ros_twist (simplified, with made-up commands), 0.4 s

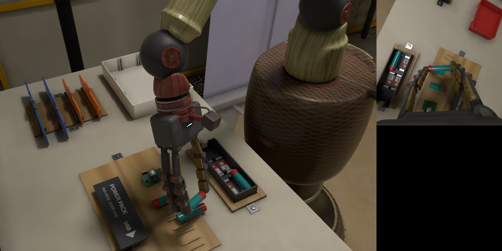R 617 105 78, 8 33 -94, 98 16 14, 64. Camera 951 455 650, -53 -56 -64, -73 69 -1

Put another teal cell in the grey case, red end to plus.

twist: {linear: {x: -0.165, y: 0.005, z: -0.008}, angular: {x: -0.30, y: -0.40, z: 1.57}}
gripper: {position: 0.054}
